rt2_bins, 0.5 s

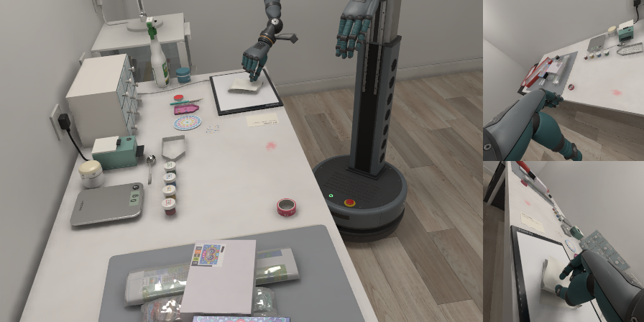R 298 -324 783, 32 -11 -94, 94 10 31, 4, tips 15 33 124, 16 60 125, 6 43 74, -10 40 66, -22 39 60. L 477 149 1049, 0 0 -100, -100 0 0, 96, tips 15 12 123, 21 -106 124, 4 -106 125, -13 -107 122, -28 -104 102. Camera 1471 609 1459, -61 -54 -58, -61 78 -9

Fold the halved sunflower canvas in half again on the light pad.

0 125 127 116 127 148 127 244 128 128 128 128 128 128 128 128 128 128 128 128 128 128 128 128 128 128 128 128 128 0 128 128 128 128 128 128 128 128 128 128 128 128 128 128 128
